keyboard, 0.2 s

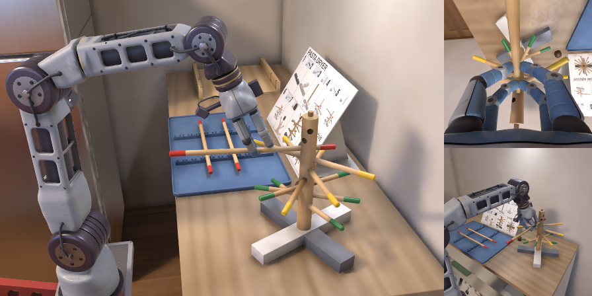R 65 464 858, 41 91 -3, -6 6 100, 7, tips 18 -13 146, 18 9 146, -18 6 145, -18 -5 146. Camera 722, -2 48 88, 100 4 0

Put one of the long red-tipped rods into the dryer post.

> d30 f1 w2 x7 middle 0 1 1 ring 0 -1 1
